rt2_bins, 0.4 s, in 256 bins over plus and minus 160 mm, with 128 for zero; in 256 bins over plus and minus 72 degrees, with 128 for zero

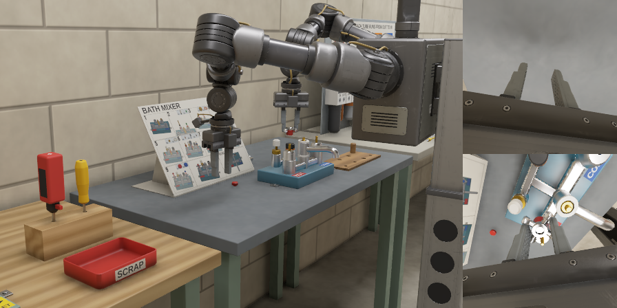R 424 -49 998, 1 -1 -100, -82 -58 0, 31. L 461 311 923, 1 -1 -100, -23 -97 0, 39. Base. Camera -346 1535 1304, 52 -82 -22, -84 -54 1

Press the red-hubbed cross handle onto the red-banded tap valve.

0 109 165 124 128 128 135 207 128 128 128 128 128 128 164 128 128 128
